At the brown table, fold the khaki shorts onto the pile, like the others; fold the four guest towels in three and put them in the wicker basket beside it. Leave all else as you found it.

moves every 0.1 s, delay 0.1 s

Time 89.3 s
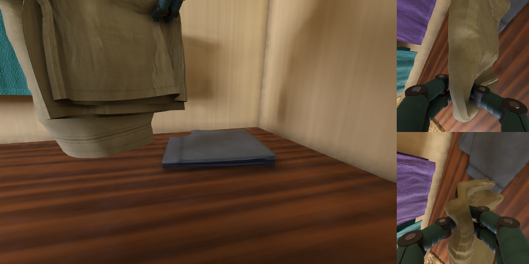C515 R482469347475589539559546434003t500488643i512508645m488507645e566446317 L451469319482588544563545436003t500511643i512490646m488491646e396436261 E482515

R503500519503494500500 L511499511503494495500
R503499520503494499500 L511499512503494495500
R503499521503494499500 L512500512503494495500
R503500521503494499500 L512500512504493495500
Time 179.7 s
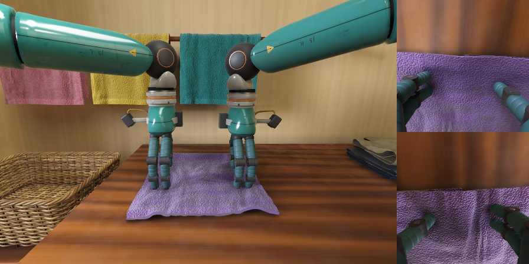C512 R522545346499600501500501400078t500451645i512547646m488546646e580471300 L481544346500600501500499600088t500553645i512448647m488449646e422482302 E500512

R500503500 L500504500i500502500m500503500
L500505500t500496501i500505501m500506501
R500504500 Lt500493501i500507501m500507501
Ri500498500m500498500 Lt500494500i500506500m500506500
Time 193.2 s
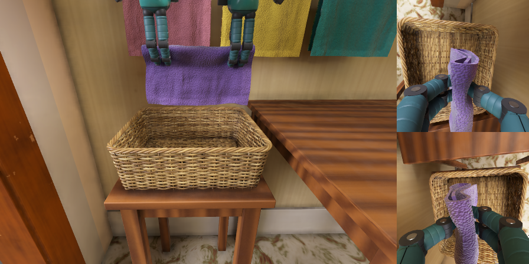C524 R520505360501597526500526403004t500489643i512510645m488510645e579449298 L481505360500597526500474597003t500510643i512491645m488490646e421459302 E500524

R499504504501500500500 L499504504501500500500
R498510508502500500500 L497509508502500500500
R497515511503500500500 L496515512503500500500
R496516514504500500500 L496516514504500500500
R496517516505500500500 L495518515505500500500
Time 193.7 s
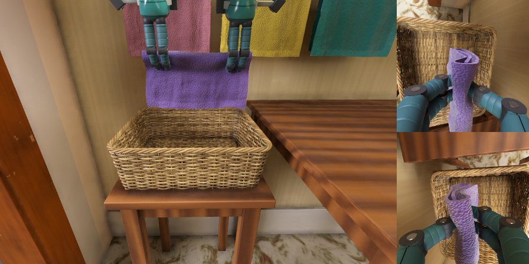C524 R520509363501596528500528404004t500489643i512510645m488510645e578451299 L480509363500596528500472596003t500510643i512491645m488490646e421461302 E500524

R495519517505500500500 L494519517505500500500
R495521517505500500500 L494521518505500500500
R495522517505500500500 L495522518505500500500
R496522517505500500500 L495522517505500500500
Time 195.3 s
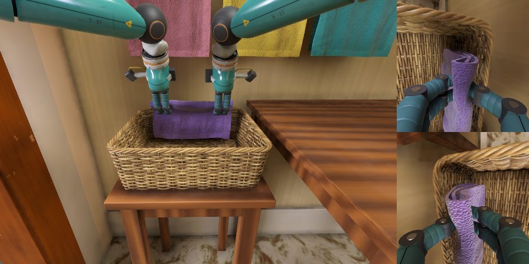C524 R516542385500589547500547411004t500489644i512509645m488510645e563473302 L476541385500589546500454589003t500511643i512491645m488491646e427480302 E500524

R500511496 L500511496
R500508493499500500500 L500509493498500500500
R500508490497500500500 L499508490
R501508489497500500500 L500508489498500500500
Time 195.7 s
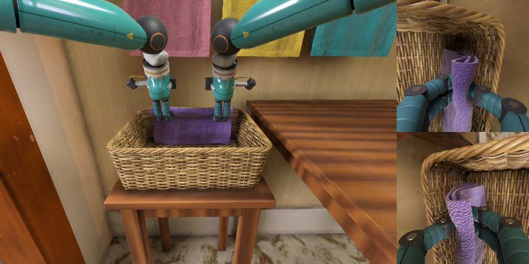C524 R516547383500589546500546411004t500489644i512509645m488510645e564475302 L476547384500589546500454589003t500511643i512491645m488491646e427482302 E500524

R501509489497500500500 L500508489497500500500
R501510489497500500500m500483492 L500509489497500500500
R500510489497500500500 L500510488497500500500
R500511488497500500500 L499512488496500500500
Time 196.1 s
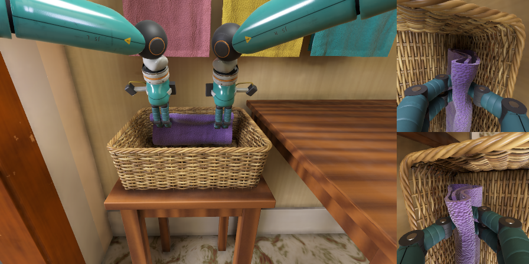C524 R516551378500591542500542409004t500489644i512509645m488510645e565476302 L476550379500591542500458591003t500511643i512491645m488491646e425484301 E500524

R500512487497500500500 L499512488496500500500
R500513487497500500500 L500512487497500500500
R501512487496501500500 L500512486497500500500
R501511486496501500500 L500512486496500500500
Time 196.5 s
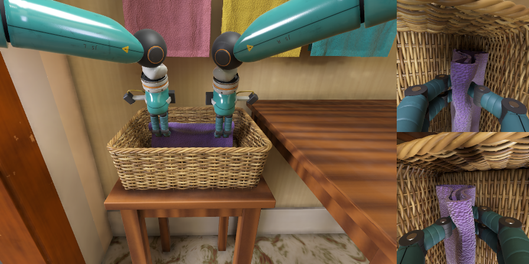C524 R516556373500593538500538408004t500489644i512509645m488510645e567478301 L476556373500593538500462593003t500511643i512491645m488491646e423486300 E500524

R500510486496500500500 L500511486496500500500
R500509487497500500500 L500509487496500500500
R500508487497500500500 L500507487497500500500
R501506488497500500500 L500505488497500500500m500518491
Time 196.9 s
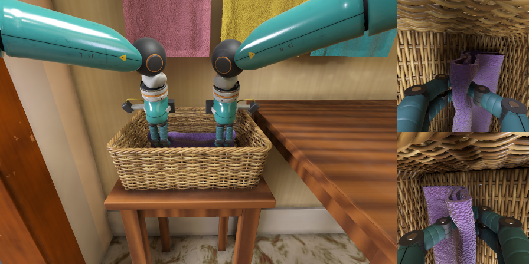C524 R516560367500594533500533406004t500489643i512509645m488510645e569480301 L476560367500595532500468595003t500511643i512491645m488491646e422488299 E500524

R501505488497500500500 L500505488497500500500
R500504488497500500500 L500504488497500500500
R500503488497500500500e503497500 L499503488497500500500
R500502488497500500500 L500503489497500500500
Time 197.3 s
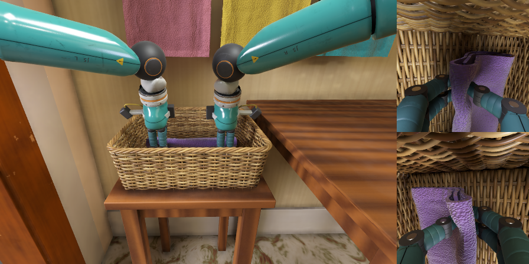C524 R516563362500596529500529404004t500489643i512510645m488510645e571481301 L476563362500596529500471596003t500510643i512491645m488490646e420489299 E500524

R500502490497500500500 L500503489497500499500
R500503491 L500502491
R500502494499500500500 L500501494499500500500
R501501497499500500500
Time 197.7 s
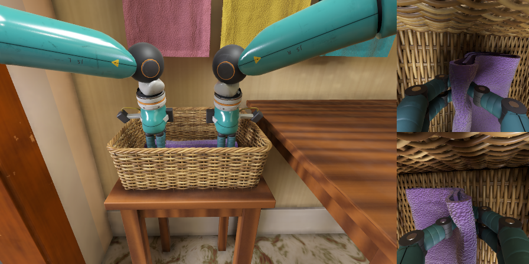C524 R516564357500597525500525403004t500489643i512510645m488510645e572480300 L476564357501597525500475597003t500510643i512491645m488490646e418490298 E500524

L500500499
hold
hold
R500500499t500519490m500483492
Rt500509495i500493496m500493496 L500500499499500500500t500491495i500506496m500508495
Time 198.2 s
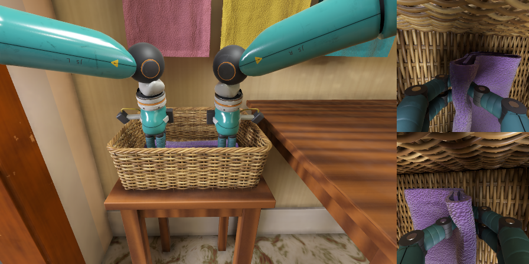C524 R516564356500597524500524403004t500489643i512510645m488510645e572480300 L476564356500597525500475597003t500510643i512491646m488490646e418490298 E500524

R500500499t500490501i500512501m500511501 L500500498t500511501i500488500m500489500
R500499498t500476502i500523501m500523501 L500500498t500525503i500477501m500478501
R500499497499500500500t500474502i500526501m500526501 L500500498t500527503i500474501m500474501
Rm500519500 L500500498t500520502
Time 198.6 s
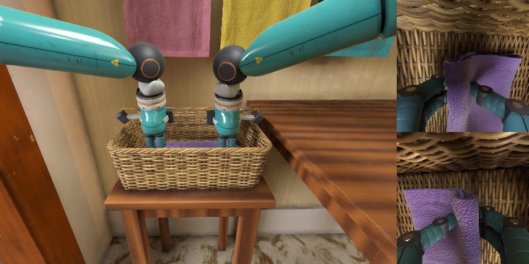C524 R516564355500597524500524403021t500481644i512518646m488518646e573480300 L476564356500597524500476597020t500519644i512482646m488482646e418490298 E500524

R499500498t500492500i500508500m500508500 L500500498t500508500i500491500m500491500
R499500497t500498500 L500499498t500501500
L500499498499500500500
R500499498 L501499498
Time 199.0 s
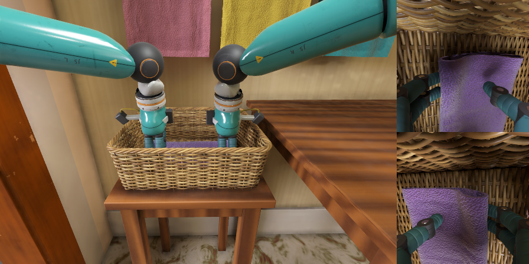C524 R516564354500597524500524403056t500463645i512536647m488536647e573480300 L476564355500597524500476597057t500538646i512464646m488464647e417489298 E500524

R500499498499500500500 L501500498
hold
L500499499499499500500
R500499499
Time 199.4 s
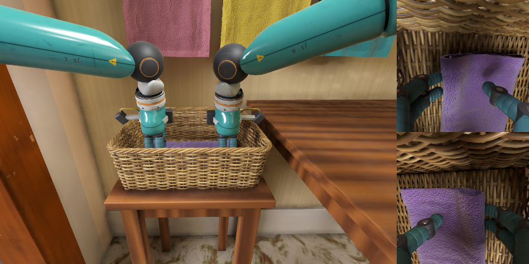C524 R516564354500597523500523403056t500463645i512536647m488536647e573480300 L476564354500597523500477597056t500537646i512464646m488464647e417489298 E500524

R500496499499500500500 L500496500
R500494500 L500494500
R500491501 L500491501499500500500
R500489501499500500500 L500489501
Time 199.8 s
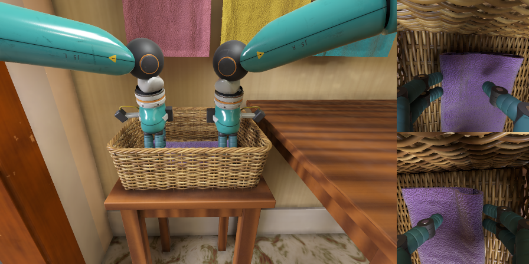C524 R516562353500598522500522402056t500463645i512536647m488536647e573479300 L476562354500598522499478598056t500537646i512464646m488464647e417489298 E500524

R500486501 L500486501
R500485501 L500485500499500500500
R500484501 L500484501
R500483501 L499483502
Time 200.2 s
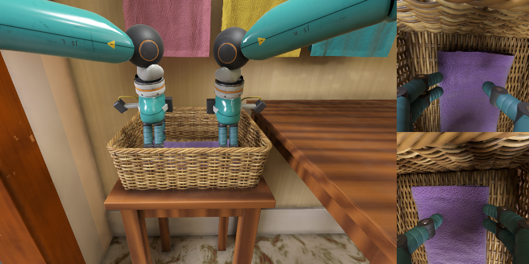C524 R516557354500598521500521402056t500463645i512536647m488536647e574476301 L476557354500598521499479598056t500537646i512464646m488464647e417486298 E500524

R501479502500500501500 L498479503
R502474504501500502500 L498474504501501499500
R502470505501500502500 L499469504502501498500e493482501
R502467505502500502500 L497467504502500498500
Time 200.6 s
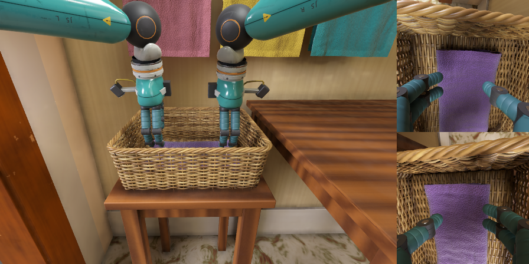C524 R516547355499598522500522402056t500463645i512536647m488536647e577471301 L475547356501598521500479598056t500537646i512464646m488464647e415481299 E500524

R503465506502500502500 L497466506502500498500
R503467505502499502500 L497467506502501498500
R503468506502499502500 L497468506502501498500
R503472505502500502500 L496471505502500498500
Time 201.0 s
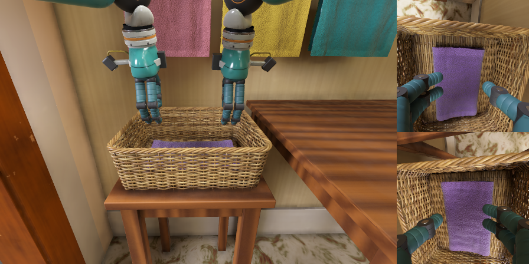C524 R517533357496597525500525403056t500463645i512536647m488536647e580464300 L474533358504597524500476597056t500537646i512464646m488464647e412474299 E500524

R502476504502500502500 L498477504502500498500
R502483503e503489498 L498483503
R501490502 L499490502
R500497501
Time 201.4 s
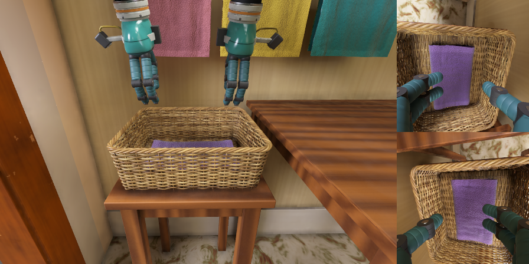C524 R518522359493596527499527404056t500463645i512536647m488536647e583459299 L473522360507596527499473596056t500537646i512464646m488464647e410469299 E500524

hold
hold
R499499501503498502500t500496500i500505500m500504500 L499499501503501499500t500504500i500496500m500496500
R499498503505497504500t500489500i500512500m500512500 L498497502506503497500t500512500i500488500m500488500
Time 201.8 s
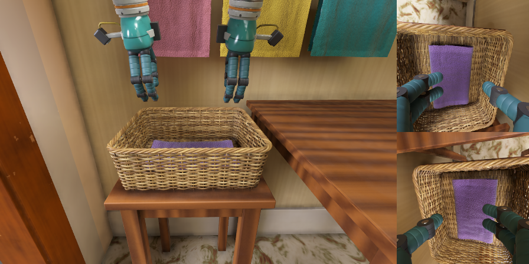C524 R518522359494596527499527404056t500463645i512536647m488536647e582458299 L473522360507596527499473596056t500537646i512464646m488464647e410469299 E500524

R499496504507496505500 L496496503507503496500
R498495504508496506500 L496495504508504496500
R498495505509495507500 L496495505509504496500
R498495506510494508500 L495494506510505495500
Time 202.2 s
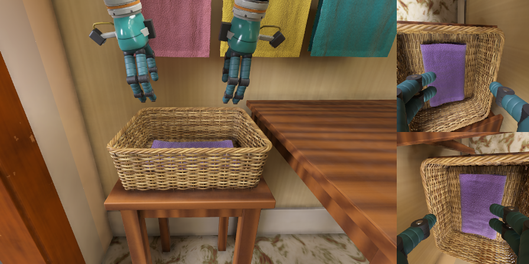C524 R518520361487593535502535406075t500453645i512546647m488546647e588459297 L472520361512593534502465594076t500547646i512454646m488454647e405469296 E500524

R498495506511493508500 L494493506511505495500
R497494506511492508500 L494494506512506495500
R497494507512491508500 L495493507513507495500
R497494508513491508500 L494494507513507495500
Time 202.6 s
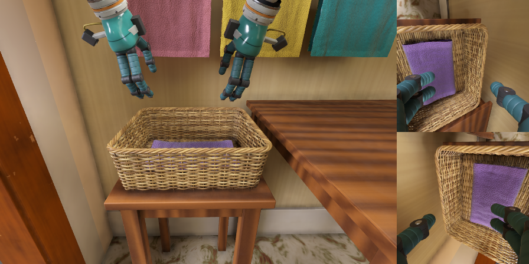C524 R516518364471583548506551414079t500452645i512547647m488547647e595461294 L470517364523584549506449586079t500548646i512453646m488453647e397471292 E500524

R497494508514491508500 L494493507513507495500
R497494508514491507500 L494493507514507496500
R497494508514491506500 L493493508514507497500
R497494508515491505500 L493494508514508497500
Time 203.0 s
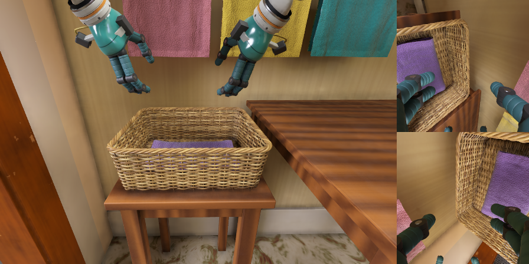C524 R514514368455568558510569428079t500452645i512547647m488548647e602465290 L468514368534571561511432573079t500548646i512453646m488453647e389473286 E500524

R497494508515491504500e507508495 L493494508514508497500e487503488
R496495508514492503500 L494495507514507498500e489503489
R496495508514493502500 L494494507514507499500
R496497507514494501500 L495495507513507499500
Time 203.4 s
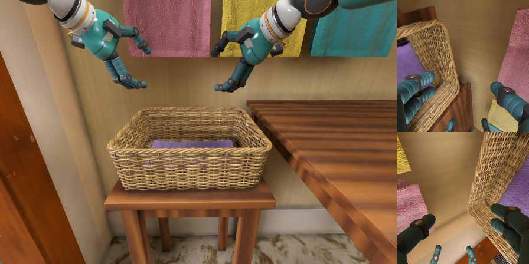C524 R513511371443551565514583446079t500452645i512547647m488548647e605469288 L465511372544556570515418556079t500548646i512452646m488453647e384475281 E500524

R497496508513495500500 L494496507513506499500
R497497508513496499500 L495497507513505500500
R496497508513497498500 L494496508513505501500
R495497507513497498500 L494496508513505501500
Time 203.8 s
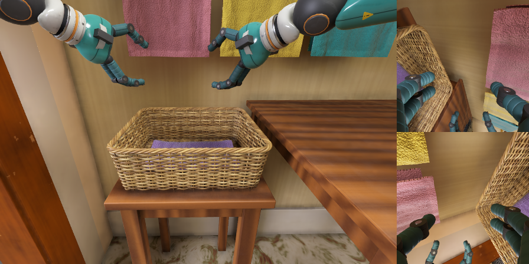C524 R511509375438537569517592465079t500452645i512547647m488548647e605476287 L463508375551541576519409537079t500548646i512452646m488453647e381478277 E500524

R495497508514497498500e496528497 L494496508514505502500
R495498508515497498500e494532496 L495497508514505502500
R496498509515498497500e492531496 L495497509514504502500
R495496509515498497500e490529496 L493496509515504502500
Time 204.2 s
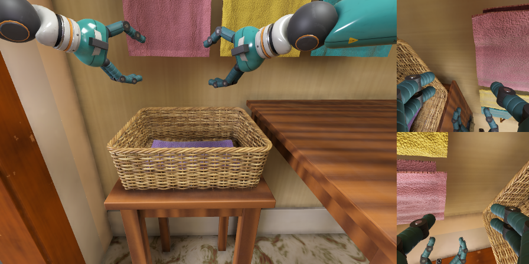C524 R509507378436525573521597486079t500452645i512547647m488548647e603487287 L461506378556527578523404516079t500548646i512452646m488453647e380482276 E500524

R495498509515498497500e489529496 L493498509515504503500
R495497509515498497500e488526496 L494497509515504503500
R496497509515498497500e487524497 L494497508515504503500
R495497508515498497500e486521497 L494497508514503503500e505510501
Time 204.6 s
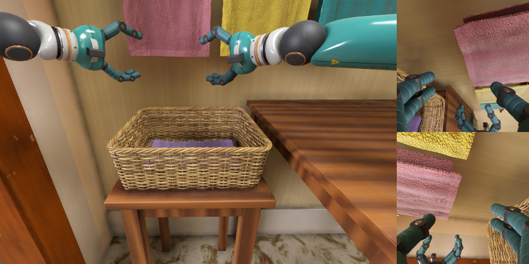C524 R507505383435511575526596508079t500452645i512547647m488548647e598498285 L458504382560512579528404493079t500548646i512452646m488453647e382489275 E500524

R495499507513499497500e485519497 L495498508513503503500
R496498507513500497500e486516498 L495496508513503503500
R497499507512499497500 L495498507513502504500e505502505
R497499507511499498500 L495499507512502503500
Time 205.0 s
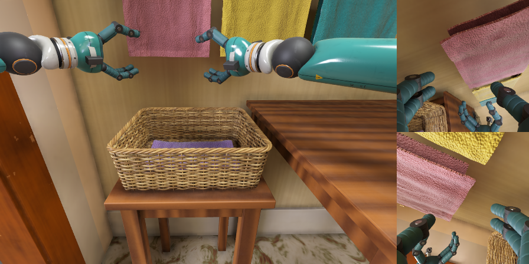C524 R505504386434499575531591528079t500452645i512547647m488548647e592506284 L456503386564499577531409472079t500548646i512452646m488453647e384492276 E500524

R496496507510500498500 L496497506510502503500
R497498505509500498500 L497498505508501502500
R498498504508500498500 L497498504507501502500
R498500503506500499500 L498500503506501502500e504498505
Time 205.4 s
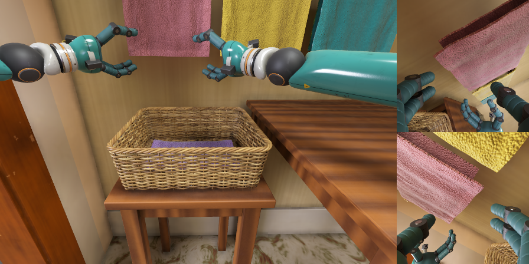C524 R504503389433490574534584542079t500452645i512547647m488548647e587509285 L454502388567490574534416458079t500548646i512452646m488453647e386492278 E500524

L499499502
R500500501 L500500501
hold
hold
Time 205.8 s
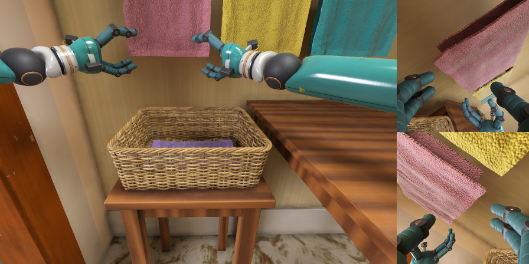C524 R504503390433487573535582547079t500452645i512547647m488548647e585510285 L454501389567487573535419453079t500548646i512452646m488453647e387492279 E500524

R500500502 L500500503
R500499506 L500500505
R499498509 L500501507
R499498510e496488508 L500501509
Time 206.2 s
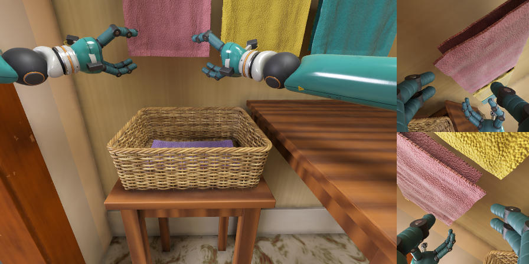C524 R504502391433487573535582546079t500452645i512547647m488548647e585509286 L454502391567487573535419453079t500548646i512452646m488453647e388492280 E500524

R499499511 L500500510
R500498512 L500500510
R499499512 L501501511
R500497512 L500501511500499500500
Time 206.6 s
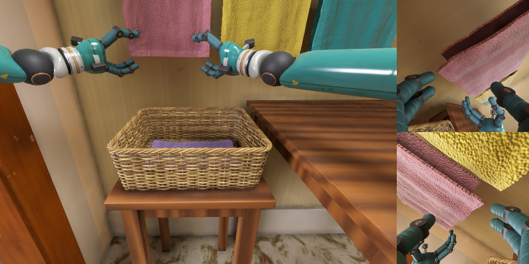C524 R503502396433487573534582547079t500452645i512547647m488548647e582505289 L454502395568487573535419453079t500548646i512452646m488453647e391491283 E500524

R500498511 L500501510
R500498510e494487508 L500501508e507494508
R500499508 L500500507
R501498507 L500499506
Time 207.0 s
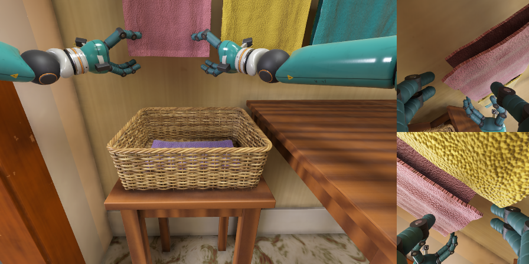C524 R503501401433487573534582546079t500452645i512547647m488548647e579500293 L454502399567487573535419453079t500548646i512452646m488453647e395489287 E500524

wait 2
L500501500
hold
Rt500505500i500496500m500496500 Lt500495500i500505500m500504500
Rt500513500i500488500m500488500 Lt500487500i500512500m500512500
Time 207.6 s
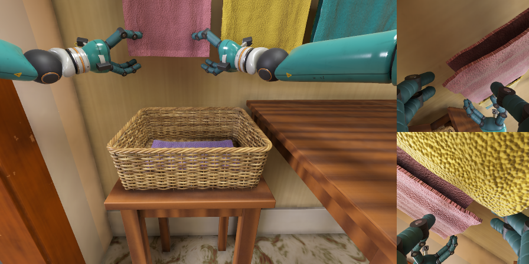C524 R503501402433487573534582546079t500452645i512547647m488548647e578498294 L454502400567487573535419453079t500548646i512452646m488453647e397489288 E500524

R500499500i500488500 Li500512500
R500499500500500499500t500512500i500488500m500488500e502495502 L499499500t500489500i500512500m500512500
Rt500502500i500498500m500498500e502494502 Lt500498499i500503500m500502500
R500498500t500511498i500491499m500491499 L500498500t500489498i500509499m500509499
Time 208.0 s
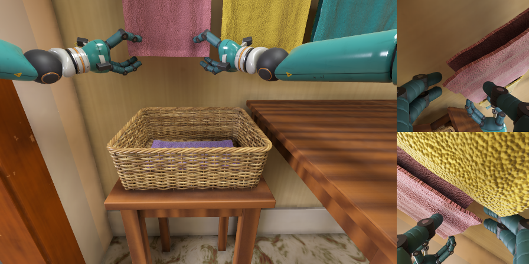C524 R503501402433487573535581546055t500464645i512536647m488536647e578497294 L454502400567487573535419454056t500536646i512464646m488464647e397489288 E500524

Rt500502500i500498500m500498500 Lt500498500i500501500m500502500
R500499500t500511498i500491498m500491498 L500499500t500489498i500508499m500509499
R500499500t500498501i500499500m500499500e501496501 L500499500499500500500t500501500i500500501m500500501
R500498500e501496501 L500498500t500502500m500501500
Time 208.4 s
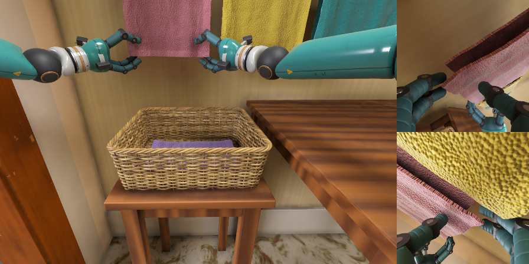C524 R503500402433487573535581546044t500470645i512531646m488531646e579496294 L454502400567487573535419454045t500530645i512469646m488469646e397488288 E500524

Ri500502501e501498501 Lt500504501m500498500
hold
L500499500
hold
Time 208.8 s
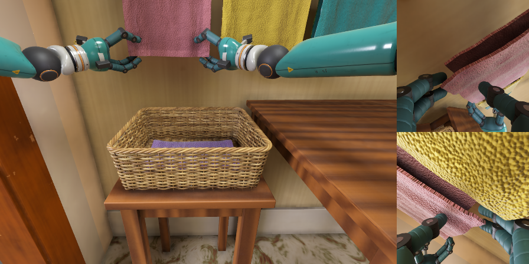C524 R503500402433488573535581546044t500469645i512530646m488530646e579495295 L454501400567488573535418454045t500531645i512469647m488470646e396488288 E500524

R500499500
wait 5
Rt500502500i500498500m500498500 Lt500498500i500503499m500502500
R500500499t500505500i500495500m500496500 L500500499t500496500i500506499m500505500
R500500499500501500500m500496500 L500500498t500496500i500505500
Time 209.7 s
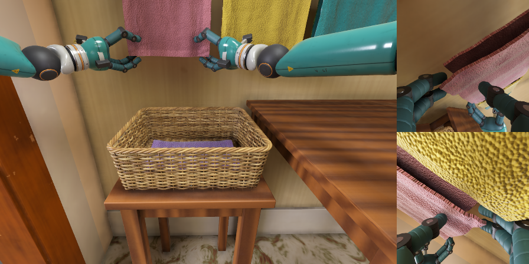C524 R503499402433487573535581546043t500470645i512529646m488529646e579495295 L454501400567487573535418454043t500530645i512471647m488470646e396488288 E500524

R500500498t500505500i500495500m500496500 L500500498t500496500i500504500m500505500
Rt500505500i500495500m500496500 L500499498t500496500i500504500m500505500
R500500498t500505500i500495500m500496500 L500499498t500496500i500505500
R500499498t500505500i500495500m500496500 L500500498t500496500m500504500
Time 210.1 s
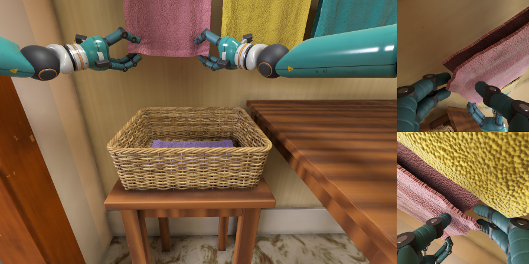C524 R503499401433487574536581546031t500476645i512523646m488525646e580496294 L454501399567488573535418454033t500525645i512476646m488476646e395488287 E500524

R500499497t500505500i500495500m500496500 L500500498t500496500i500504500m500504500
R500499497t500505500i500495500m500496500 L500499497t500496500i500505500m500504500
Rt500505500i500495500m500496500 L500499497t500496500m500504500
R500500498t500505500i500495500m500496500 L500499498t500496500i500505500m500504500
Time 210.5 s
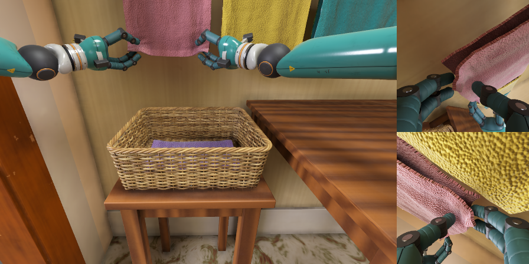C524 R503499400433487574535581546020t500482645i512518646m488520646e581497294 L454500398567488573535418454023t500521645i512481646m488480646e394488287 E500524

R500500497t500505500i500495500m500496500 L500499498t500496500i500505500m500504500
Rt500505500i500495500m500496500 Lt500496500i500505500m500504500
R500499499t500505500i500495500m500496500 L500500498t500496500i500505500m500504500
R500499499t500505500i500495500m500496500 Lt500496500i500505500m500504500
